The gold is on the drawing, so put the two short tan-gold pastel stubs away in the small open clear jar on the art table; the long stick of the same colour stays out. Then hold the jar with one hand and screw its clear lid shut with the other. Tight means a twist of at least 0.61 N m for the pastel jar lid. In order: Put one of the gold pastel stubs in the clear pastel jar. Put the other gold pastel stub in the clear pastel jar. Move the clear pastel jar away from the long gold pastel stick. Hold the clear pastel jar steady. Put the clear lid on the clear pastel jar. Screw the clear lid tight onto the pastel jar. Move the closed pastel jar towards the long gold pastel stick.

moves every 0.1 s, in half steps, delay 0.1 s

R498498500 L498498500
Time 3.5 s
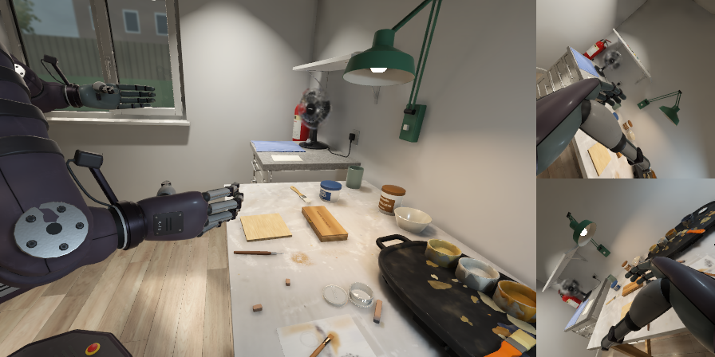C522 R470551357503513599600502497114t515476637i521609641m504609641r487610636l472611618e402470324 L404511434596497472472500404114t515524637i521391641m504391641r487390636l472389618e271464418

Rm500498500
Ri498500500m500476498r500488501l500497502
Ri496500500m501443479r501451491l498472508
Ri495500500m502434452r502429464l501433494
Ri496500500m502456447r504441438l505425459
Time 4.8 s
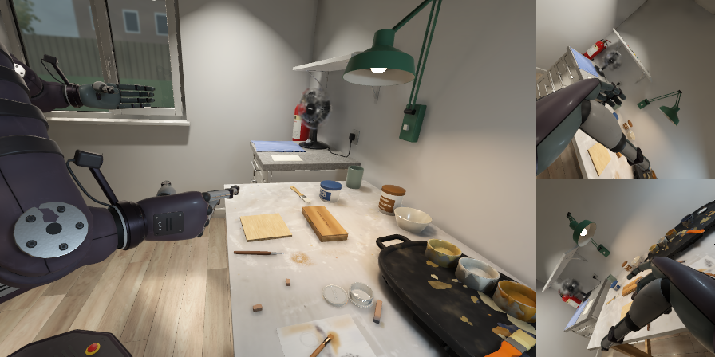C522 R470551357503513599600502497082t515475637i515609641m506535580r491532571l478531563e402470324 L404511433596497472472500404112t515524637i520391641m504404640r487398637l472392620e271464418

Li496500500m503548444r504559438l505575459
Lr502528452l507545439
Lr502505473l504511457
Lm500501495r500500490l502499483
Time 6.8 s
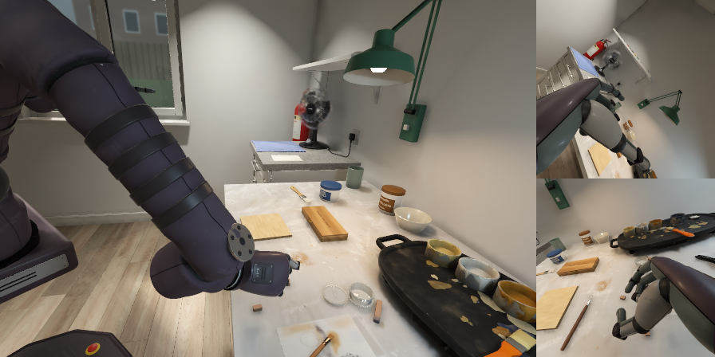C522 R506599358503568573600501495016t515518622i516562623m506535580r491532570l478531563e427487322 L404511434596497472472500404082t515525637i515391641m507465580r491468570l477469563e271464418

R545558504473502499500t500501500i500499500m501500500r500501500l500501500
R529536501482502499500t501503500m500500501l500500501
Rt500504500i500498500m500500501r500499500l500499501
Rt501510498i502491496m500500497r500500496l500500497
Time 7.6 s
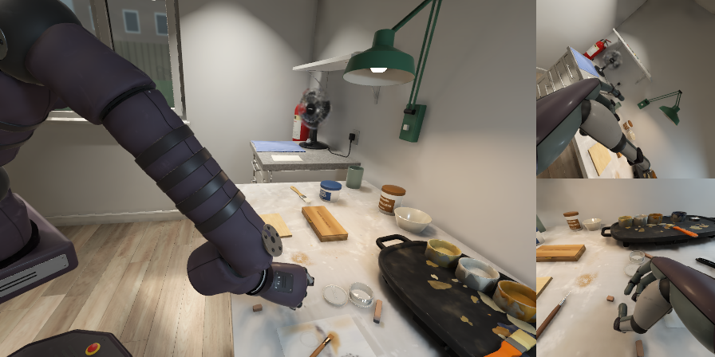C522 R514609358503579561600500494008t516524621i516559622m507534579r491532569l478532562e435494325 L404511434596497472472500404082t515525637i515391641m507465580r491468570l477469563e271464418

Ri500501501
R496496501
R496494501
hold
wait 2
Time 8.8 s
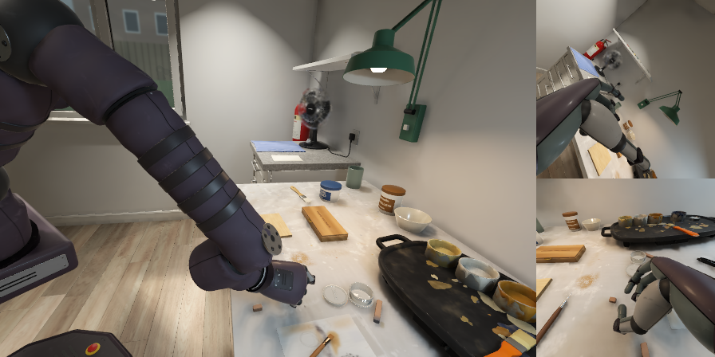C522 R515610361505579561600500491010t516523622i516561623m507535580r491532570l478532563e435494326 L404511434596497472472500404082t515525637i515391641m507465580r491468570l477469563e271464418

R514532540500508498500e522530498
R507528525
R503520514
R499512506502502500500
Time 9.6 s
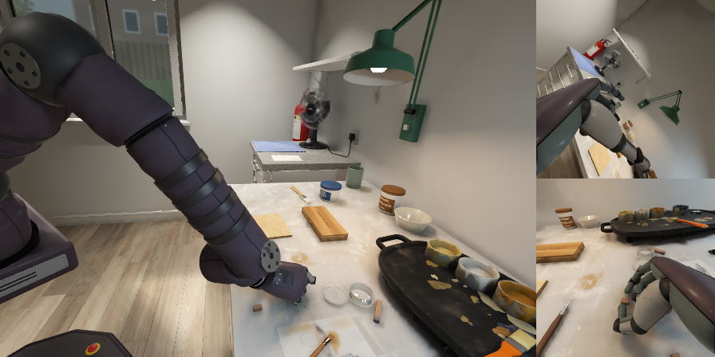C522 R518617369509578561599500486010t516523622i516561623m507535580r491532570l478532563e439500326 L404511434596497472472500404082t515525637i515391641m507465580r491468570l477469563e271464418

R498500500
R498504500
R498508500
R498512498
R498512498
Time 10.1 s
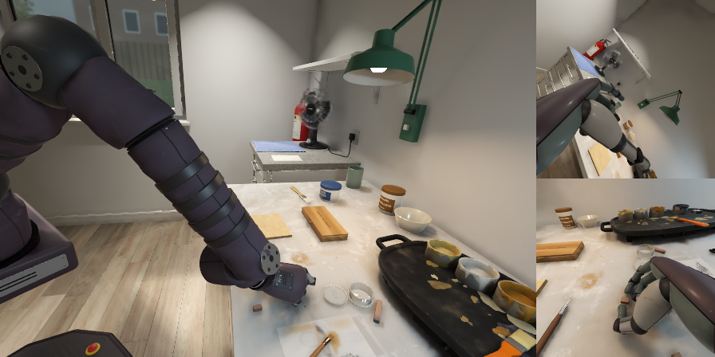C522 R518618369509578561599500486010t516523622i516561623m507535580r491532570l478532563e440501326 L404511434596497472472500404082t515525637i515391641m507465580r491468570l477469563e271464418

R498512498
R498498500
hold
hold
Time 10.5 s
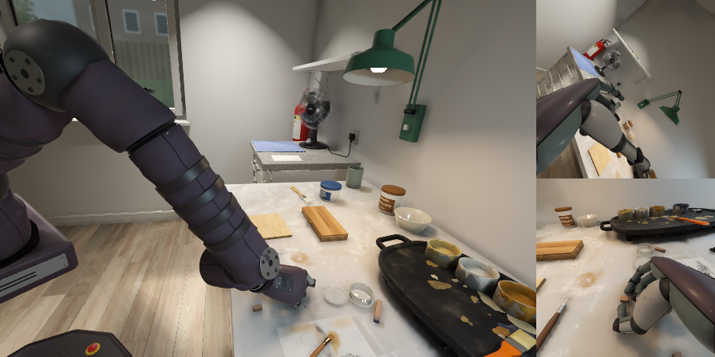C522 R518619368509579561599500486010t516523621i516561623m507535580r491532570l478532563e440502326 L404511434596497472472500404082t515525637i515391641m507465580r491468570l477469563e271464418

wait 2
Ri499500500
hold
R500500500
R502502502
hold
Rt500503500i500498500
Rt500505500i500495500
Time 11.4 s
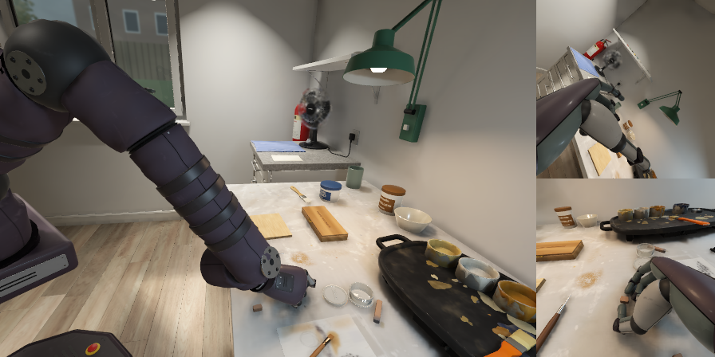C522 R518619369509579561599500486010t516523622i516561623m507535580r491532570l478532563e441502326 L404511434596497472472500404082t515525637i515391641m507465580r491468570l477469563e271464418

R498502502
Ri501495500
Rt500502500i501495500
R496504501500500500500i501495500
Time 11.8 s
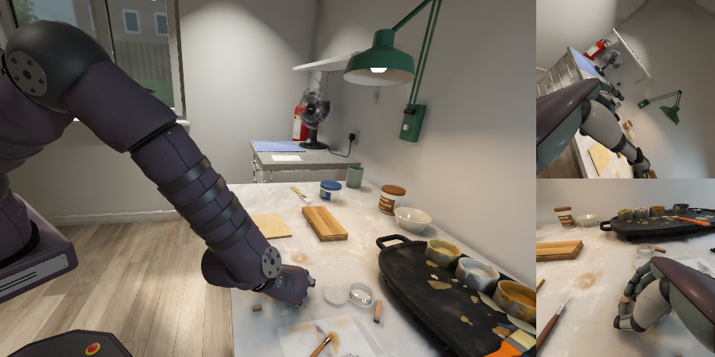C522 R518619369509579561599500486003t517527622i516556623m507534580r491532570l478532563e441502326 L404511434596497472472500404082t515525637i515391641m507465580r491468570l477469563e271464418

Rt500502500i500495500
Rt500503500i500495500
R496502501t499500500i500499500
Rt500502499i501497498m500501498r500500498l500500498
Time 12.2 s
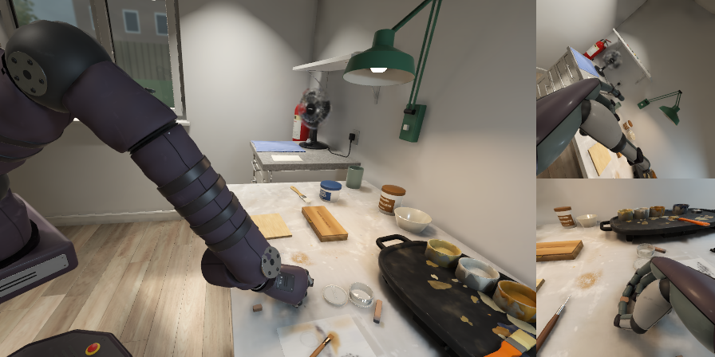C522 R518619369509579561599499486000t517529622i517552623m507534580r491532570l478532563e441502326 L404511434596497472472500404082t515525637i515391641m507465580r491468570l477469563e271464418

Rt500503498i501496497m500500496r500500496l500500497
Rm500500496
Rt500504499i501495498m500500496r500501496l500501497
Rm500500496r500501496l500501497
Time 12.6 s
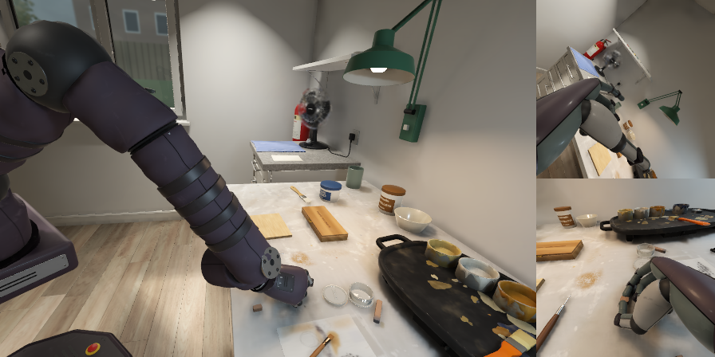C522 R518619369509579561599500486000t517530621i517551622m507535576r491532566l478532560e441502326 L404511434596497472472500404082t515525637i515391641m507465580r491468570l477469563e271464418

Rm500500496l500501497
Ri500495498m500500496r500501497l500501497
Rm500500496r500501497l500501497
hold
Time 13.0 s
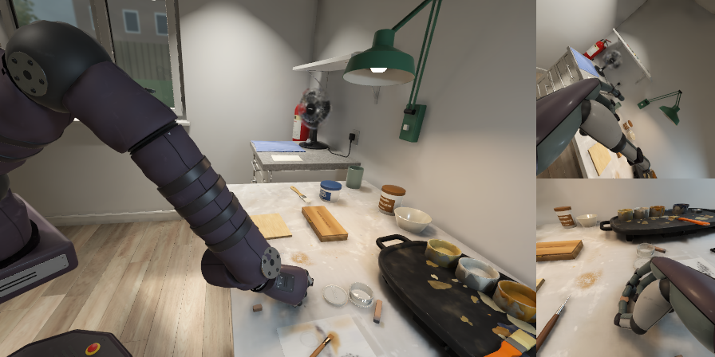C522 R518619369509579561599500486000t517530621i518551623m507535571r491533562l478533556e441502326 L404511434596497472472500404082t515525637i515391641m507465580r491468570l477469563e271464418

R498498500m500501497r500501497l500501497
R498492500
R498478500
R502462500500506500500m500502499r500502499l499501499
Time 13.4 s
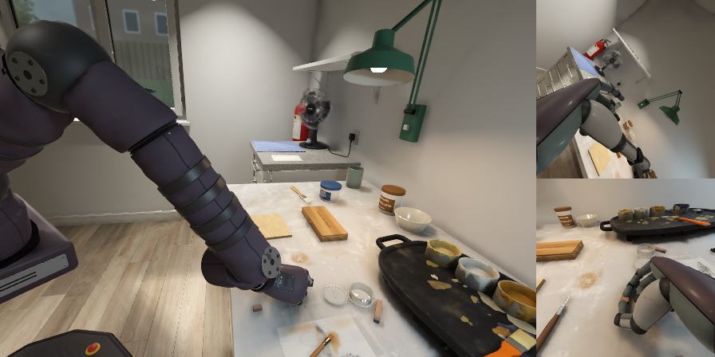C522 R518619369509579561599500486000t517530622i517551623m507536567r491535558l478534553e441502326 L404511434596497472472500404082t515525637i515391641m507465580r491468570l477469563e271464418

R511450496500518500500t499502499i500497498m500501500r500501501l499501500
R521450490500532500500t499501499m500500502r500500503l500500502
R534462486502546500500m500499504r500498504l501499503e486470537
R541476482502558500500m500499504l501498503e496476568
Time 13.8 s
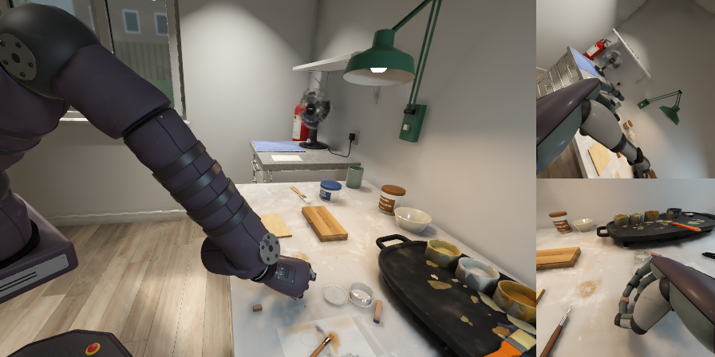C522 R520613368514579560598500478000t517530621i517552623m507537567r491536559l477535553e438497327 L404511434596497472472500404082t515525637i515391641m507465580r491468570l477469563e271464418

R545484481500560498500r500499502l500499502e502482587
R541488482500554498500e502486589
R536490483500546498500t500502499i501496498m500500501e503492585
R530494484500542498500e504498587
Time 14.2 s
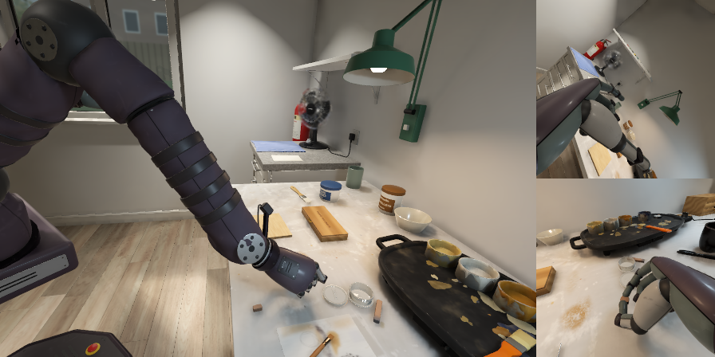C522 R528610366531578554587500450000t517530621i517552623m507536571r491534562l478533556e437494338 L404511434596497472472500404082t515525637i515391641m507465580r491468570l477469563e270464418

R528496487500542500500t500503499i501495498m500501499r500501499l500501499e501504616
R530496486500544500500m500501497r500501497l500501498e498516653
R536490487500546498500t500504499l500501497e490530677
R541484488499548496500i501495497m500501497r500501497e485542674
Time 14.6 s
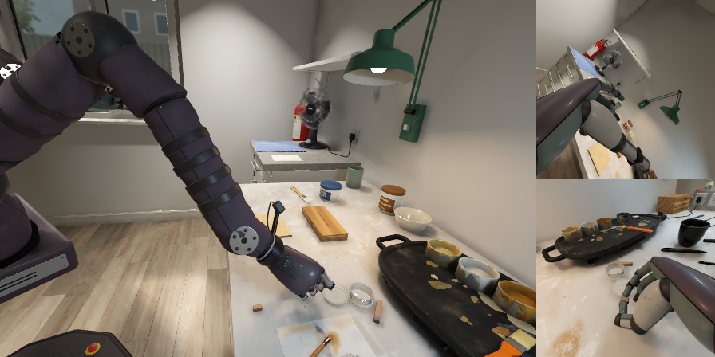C522 R533610363542578546573501432000t517530621i517551623m507536570r491535561l477534555e437494354 L404511434596497472472500404082t515525637i515391641m507465580r491468570l477469563e271464418

R547482489497554496500l500501498e485554659
R555480488497564496500
R557482488499566496500
R549486489499560496500
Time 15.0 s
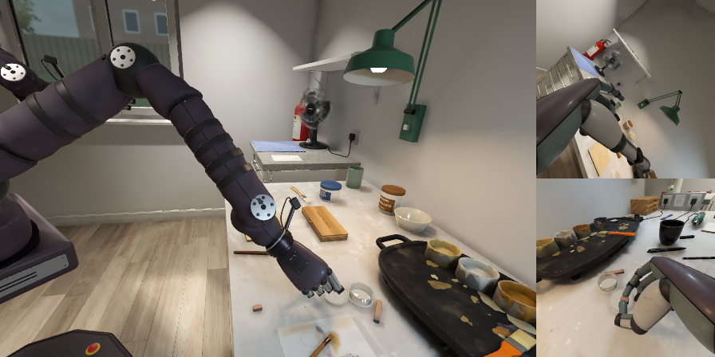C522 R541609360553578533551501414000t517530622i517551623m507537567r491536558l477535552e436501378 L404511434596497472472500404082t515525637i515391641m507465580r491468570l477469563e271464418

R533490492500544498500
R517494495498526498500
Rt500503499m500500499
Rt500502499i500497498m500499500l500500501
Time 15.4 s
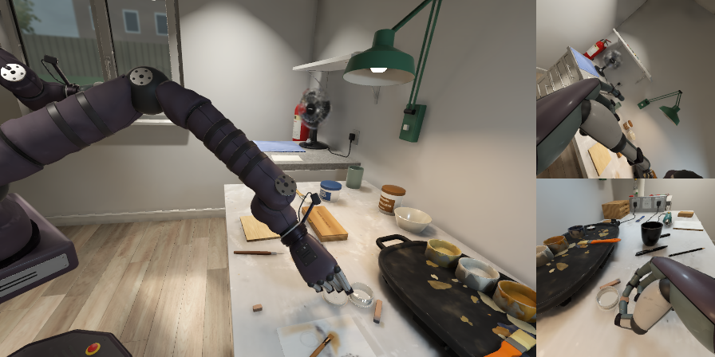C522 R548607358561577518527501404000t517530622i517551623m507537567r491536558l477536552e436509388 L404511434596497472472500404082t515525637i515391641m507465580r491468570l477469563e271464418

Rt500501499m500499502r500499502l500499502
Rm500499504r500498503l500498503
R498498500m500499504r500498504l500498503
R506500501
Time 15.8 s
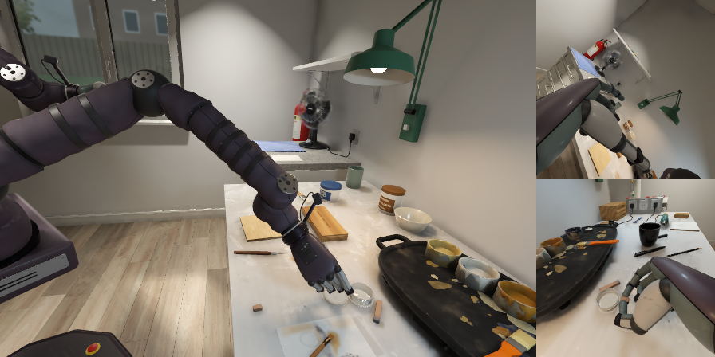C522 R548607357562577515524500403000t517530621i517552623m507536568r491535560l477534554e436510389 L404511434596497472472500404082t515525637i515391641m507465580r491468570l477469563e270464418

R514500501500502500500
R533502504
R548504507e532524464
R555508510e539530456
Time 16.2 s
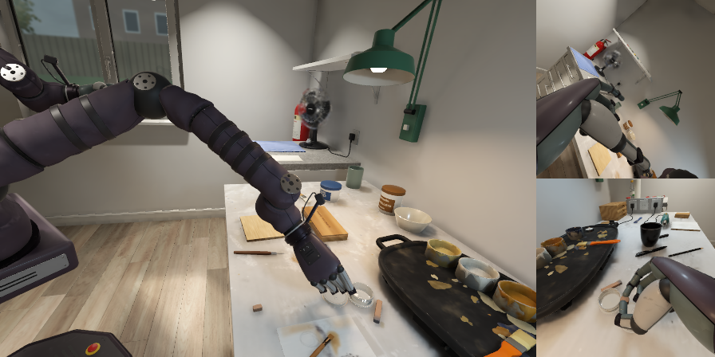C522 R551608358562577515524500403000t517530621i517552623m507536571r491534562l477533556e437511388 L404511434596497472472500404082t515525637i515391641m507465580r491468570l477469563e271464418

R552512509
R540516505
R523520504
R511520502e516522485
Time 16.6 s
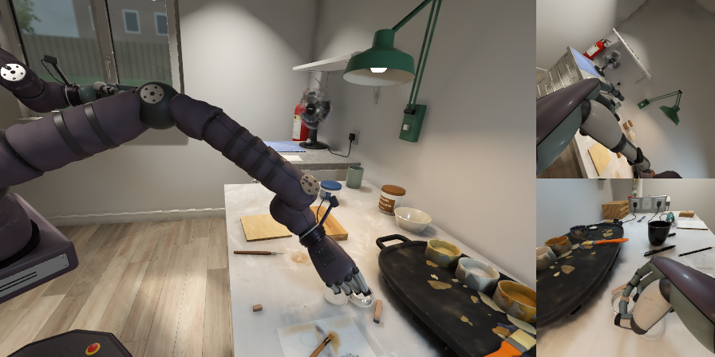C522 R559610359562577515523500403000t517530621i517552623m507536571r491534563l477533556e443516382 L404511434596497472472500404082t515525637i515391641m507465580r491468570l477469563e270464418

R504516501i501497499m500500501r500500501l500500501
Ri500499500
Rt500499500i500501500m500500499r500500499l500500499
Rt500497500i500503499m500500499r500500499l500500499
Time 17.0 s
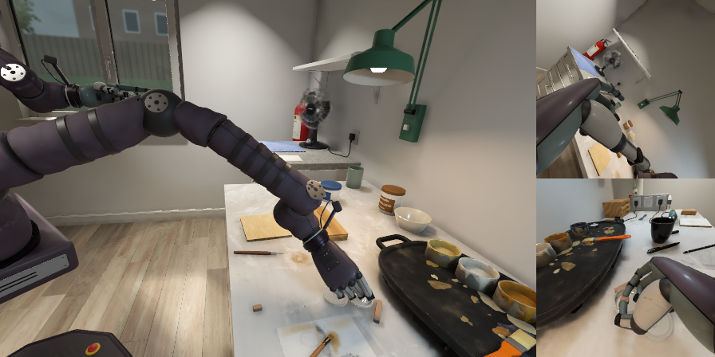C522 R561613359562577515523500403000t517530621i517552623m507535571r491534563l477533557e445519380 L404511434596497472472500404082t515525637i515391641m507465580r491468570l477469563e270464418

R498498500t499495500i499504499
hold
Rt500499500i500503500m500500504r500499503l500499503
Ri500502500
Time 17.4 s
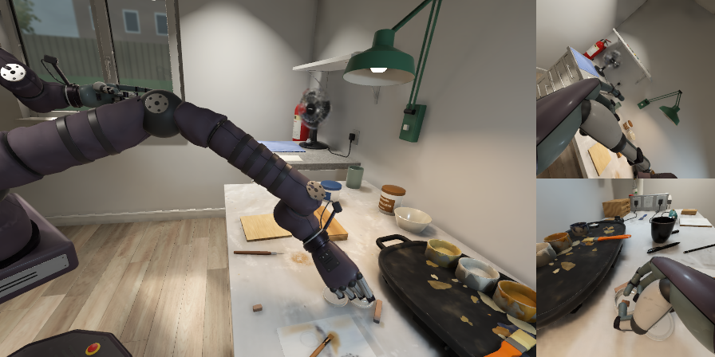C522 R561613359562577515524500403006t516525621i516556623m507535570r491534562l477533556e445520380 L404511434596497472472500404082t515525637i515391641m507465580r491468570l477469563e270464418

hold
Rr500500501
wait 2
R496488499
R494482499t499500501
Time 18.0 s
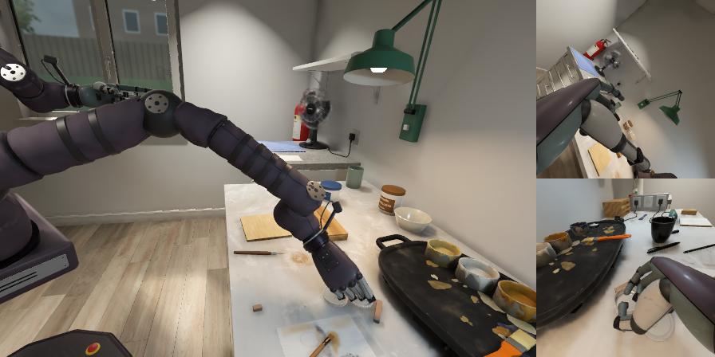C522 R561613359562577515524500403006t517526621i516558623m507535574r491533565l477532559e445520380 L404511434596497472472500404082t515525637i515391641m507465580r491468570l477469563e270464418

R494480499m500500501r500500501l500500501e500480480
Rm500499503r500500503l500500502e505484471
R496494499m500500504r500499503l500499503e510488464
Rm500500504r500499503e509490462
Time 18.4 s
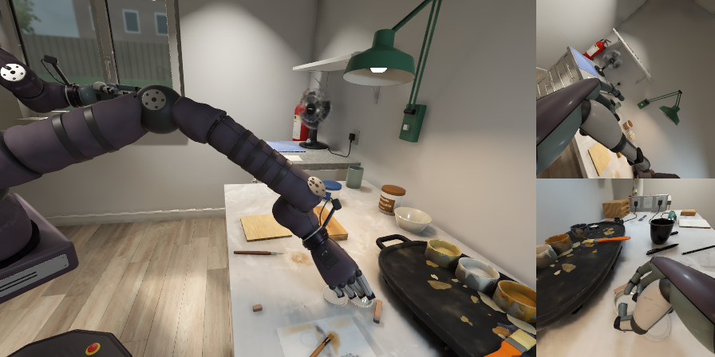C522 R561611359562577515524500403006t516526622i516558623m507535576r491533567l477532560e445517378 L404511434596497472472500404082t515525637i515391641m507465580r491468570l477469563e270464418

Rl500500502e511492459
Re512494457
Rt500498499i499502500e510494457
R485486497t500497499i499503500
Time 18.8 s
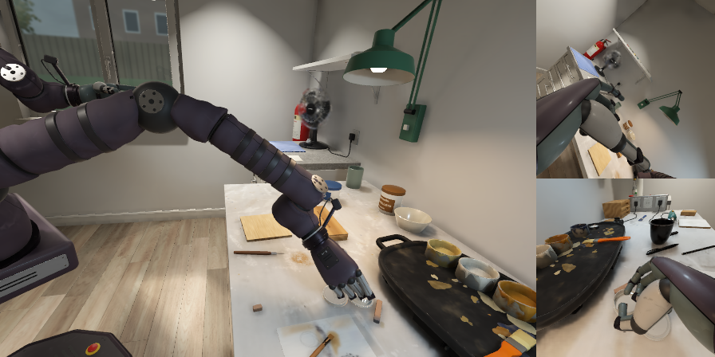C522 R560611359562577515524500403006t516526622i516558623m507535579r491532570l477532563e446516372 L404511434596497472472500404082t515525637i515391641m507465580r491468570l477469563e270464418

R464476492e488460478
R433474488500498502500t500499500i500501500e470438493
R406480485
R385492481499496504500
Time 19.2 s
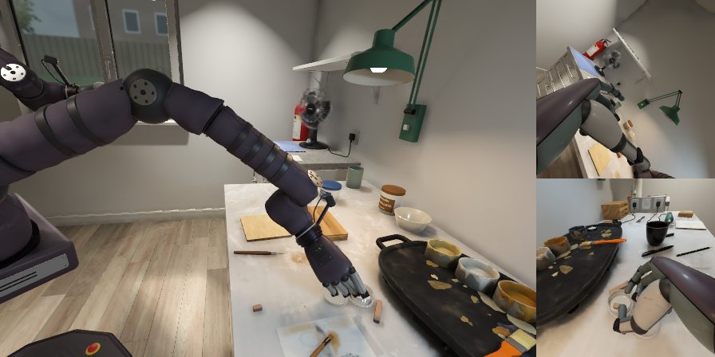C522 R555609358561577515524500403010t516523621i516561623m507535579r491532570l477532563e445510368 L404511434596497472472500404082t515525637i515391641m507465580r491468570l477469563e271464418

R372498479
R365502476499496504500
R363502476
R363504474498496502500
